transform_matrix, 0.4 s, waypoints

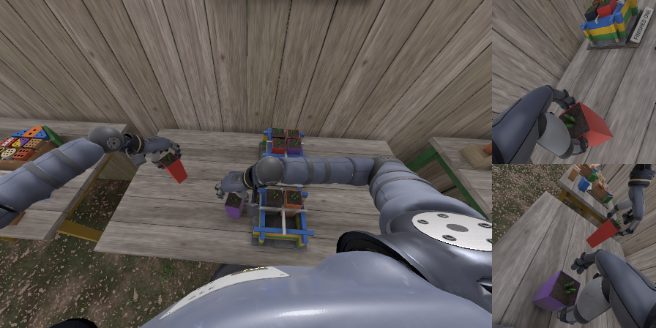R 363 -38 156, 0 0 -100, 50 87 0, 70, tips 15 4 125, 23 89 125, 7 89 125, -10 40 66, -22 39 59. L 565 169 186, 0 0 -100, -60 80 0, 51, tips 15 -13 124, 23 -79 125, 6 -79 125, -10 -43 56, -22 -42 51. Base. Camera 121 -19 701, 56 -15 -82, -26 -97 0
right matrix: -0.867 0.499 -0.002 0.363 0.499 0.867 0.002 -0.038 0.003 0.001 -1.000 0.156; gripper: 0.070; thumb: 0.015 0.004 0.125; index: 0.023 0.089 0.125; middle: 0.007 0.089 0.125; ring: -0.010 0.040 0.066; little: -0.022 0.039 0.059
left matrix: -0.800 -0.600 0.003 0.565 -0.600 0.800 0.001 0.169 -0.003 -0.001 -1.000 0.186; gripper: 0.051; thumb: 0.015 -0.013 0.124; index: 0.023 -0.079 0.125; middle: 0.006 -0.079 0.125; ring: -0.010 -0.043 0.056; little: -0.022 -0.042 0.051
base: 0.000 0.000 0.000

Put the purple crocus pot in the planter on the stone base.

right matrix: -0.867 0.499 -0.002 0.362 0.499 0.867 0.002 -0.039 0.003 0.001 -1.000 0.141; thumb: 0.015 0.005 0.125; middle: 0.007 0.090 0.125; little: -0.021 0.039 0.059
left matrix: -0.800 -0.601 0.003 0.565 -0.601 0.800 0.001 0.169 -0.003 -0.001 -1.000 0.187; gripper: 0.036; thumb: 0.015 -0.032 0.121; index: 0.023 -0.069 0.124; middle: 0.006 -0.069 0.123
